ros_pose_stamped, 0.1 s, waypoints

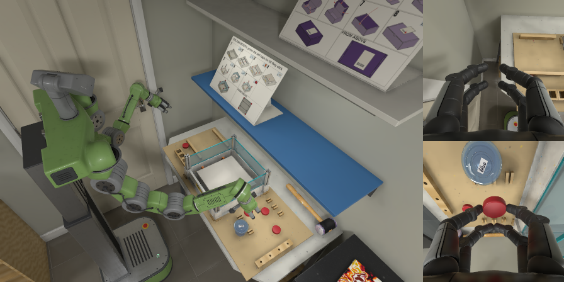R 606 -453 145, 36 0 -93, 0 100 0, 37, tips 18 -25 147, 18 29 147, -18 7 141, -18 -6 141. L 542 400 229, 64 0 -77, 1 -100 0, 18, tips 18 17 147, 18 -17 147, -18 -17 146, -18 17 146. Base. Camera 116 -908 1240, 36 62 -70, 86 -51 0
right_pose: {position: {x: 0.6058, y: -0.4529, z: 0.1445}, orientation: {x: -0.001, y: 0.983, z: 0.002, w: 0.181}}
right_gripper: {position: 0.0375}
right_thumb: {thumb_x: 0.0183, thumb_y: -0.0246, thumb_z: 0.1468}
right_index: {index_x: 0.0184, index_y: 0.0289, index_z: 0.1469}
right_middle: {middle_x: -0.0184, middle_y: 0.0068, middle_z: 0.1412}
right_ring: {ring_x: -0.0184, ring_y: -0.0064, ring_z: 0.1413}
left_pose: {position: {x: 0.5420, y: 0.4003, z: 0.2293}, orientation: {x: 0.940, y: 0.005, z: 0.342, w: 0.000}}
left_gripper: {position: 0.0180}
left_thumb: {thumb_x: 0.0181, thumb_y: 0.0171, thumb_z: 0.1465}
left_index: {index_x: 0.0184, index_y: -0.0170, index_z: 0.1469}
left_middle: {middle_x: -0.0184, middle_y: -0.0171, middle_z: 0.1461}
left_ring: {ring_x: -0.0184, ring_y: 0.0169, ring_z: 0.1463}
base: {forward: 0.0000, left: 0.0000, turn_left: 0.000}

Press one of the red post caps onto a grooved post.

right_pose: {position: {x: 0.5729, y: -0.4000, z: 0.1921}, orientation: {x: -0.035, y: 0.984, z: 0.018, w: 0.176}}
right_gripper: {position: 0.0231}
right_thumb: {thumb_x: 0.0183, thumb_y: -0.0086, thumb_z: 0.1418}
right_index: {index_x: 0.0184, index_y: 0.0069, index_z: 0.1399}
right_middle: {middle_x: -0.0184, middle_y: 0.0048, middle_z: 0.1402}
right_ring: {ring_x: -0.0184, ring_y: -0.0044, ring_z: 0.1403}
left_pose: {position: {x: 0.5423, y: 0.3998, z: 0.2293}, orientation: {x: 0.940, y: 0.003, z: 0.342, w: 0.001}}
left_gripper: {position: 0.0189}
left_thumb: {thumb_x: 0.0181, thumb_y: 0.0174, thumb_z: 0.1456}
left_index: {index_x: 0.0184, index_y: -0.0170, index_z: 0.1471}
left_middle: {middle_x: -0.0184, middle_y: -0.0171, middle_z: 0.1459}
left_ring: {ring_x: -0.0184, ring_y: 0.0175, ring_z: 0.1461}
base: {forward: 0.0001, left: -0.0001, turn_left: 0.000}
